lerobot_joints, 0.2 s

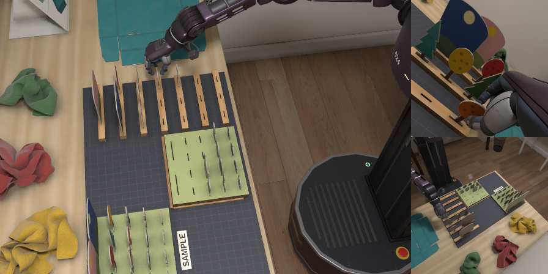R joints 77 31 -90 47 69 -39 26, 707 -244 82, 8 0 -100, 100 -1 8, 7, tips 13 25 105, 13 53 106, 5 37 63, -8 34 55, -18 33 50. Torso joints 659. Base. Camera 727 744 1206, -9 -55 -83, -99 16 0
{"j1.pos": 77.3, "j2.pos": 31.1, "j3.pos": -89.6, "j4.pos": 46.8, "j5.pos": 68.7, "j6.pos": -39.2, "j7.pos": 26.2, "grip.pos": 9, "thumb_x.pos": 12.6, "thumb_y.pos": 25.4, "thumb_z.pos": 104.5, "index_x.pos": 12.7, "index_y.pos": 53.1, "index_z.pos": 105.8, "middle_x.pos": 5.3, "middle_y.pos": 37.1, "middle_z.pos": 62.8, "ring_x.pos": -7.9, "ring_y.pos": 34.1, "ring_z.pos": 55.2, "little_x.pos": -18.2, "little_y.pos": 32.8, "little_z.pos": 50.3, "t1.pos": 659.4, "forward.pos": 0.0, "left.pos": 0.0, "turn_left.pos": 0.0}

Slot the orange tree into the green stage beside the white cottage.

{"j1.pos": 77.3, "j2.pos": 31.1, "j3.pos": -89.6, "j4.pos": 46.8, "j5.pos": 68.7, "j6.pos": -39.2, "j7.pos": 26.2, "grip.pos": 0, "thumb_x.pos": 12.6, "thumb_y.pos": 30.4, "thumb_z.pos": 104.5, "index_x.pos": 13.7, "index_y.pos": 46.1, "index_z.pos": 105.8, "middle_x.pos": 5.3, "middle_y.pos": 37.0, "middle_z.pos": 62.6, "ring_x.pos": -7.9, "ring_y.pos": 34.2, "ring_z.pos": 54.7, "little_x.pos": -18.1, "little_y.pos": 33.3, "little_z.pos": 49.6, "t1.pos": 659.4, "forward.pos": 0.1, "left.pos": -0.1, "turn_left.pos": 0.0}
